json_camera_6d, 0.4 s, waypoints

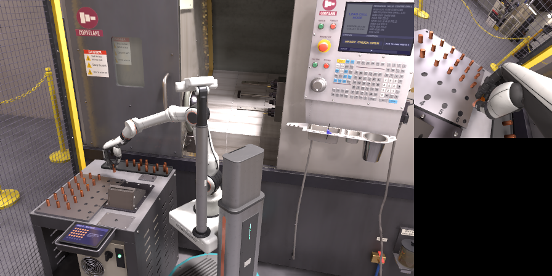R -547 157 1877, -4 91 42, -96 -16 24, 4, tips 22 53 176, 34 77 178, 8 80 178, -14 60 80, -31 60 72. Base. Camera 1863, 1 -92 -40
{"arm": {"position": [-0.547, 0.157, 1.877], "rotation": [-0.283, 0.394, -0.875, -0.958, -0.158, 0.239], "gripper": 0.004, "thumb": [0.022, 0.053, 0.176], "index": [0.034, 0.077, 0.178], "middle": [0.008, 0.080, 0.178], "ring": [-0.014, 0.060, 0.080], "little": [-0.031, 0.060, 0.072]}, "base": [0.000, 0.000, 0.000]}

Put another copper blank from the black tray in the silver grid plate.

{"arm": {"position": [-0.602, 0.214, 1.749], "rotation": [-0.257, 0.395, -0.882, -0.967, -0.097, 0.238], "gripper": 0.000, "thumb": [0.022, 0.068, 0.172], "index": [0.032, 0.071, 0.176], "middle": [0.008, 0.071, 0.174], "ring": [-0.015, 0.060, 0.080], "little": [-0.031, 0.060, 0.072]}, "base": [0.000, 0.000, 0.000]}
